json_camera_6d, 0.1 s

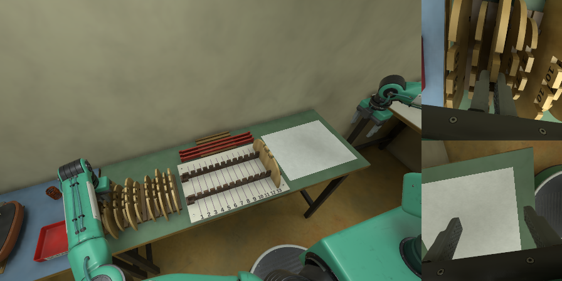R 675 -59 881, 6 65 76, 30 71 -64, 82. L -420 236 787, 6 65 76, 95 -27 16, 8. Base. Camera 1646, -5 -65 -76
{"right": {"position": [0.675, -0.059, 0.881], "rotation": [0.951, -0.265, 0.159, 0.304, 0.710, -0.636], "gripper": 0.082}, "left": {"position": [-0.420, 0.236, 0.787], "rotation": [-0.302, -0.712, 0.634, 0.951, -0.266, 0.155], "gripper": 0.008}, "base": [0.000, 0.000, 0.000]}

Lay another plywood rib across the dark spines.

{"right": {"position": [0.675, -0.059, 0.881], "rotation": [0.951, -0.264, 0.159, 0.304, 0.710, -0.636], "gripper": 0.082}, "left": {"position": [-0.421, 0.225, 0.774], "rotation": [-0.302, -0.713, 0.633, 0.952, -0.265, 0.156], "gripper": 0.006}, "base": [0.000, 0.000, 0.000]}
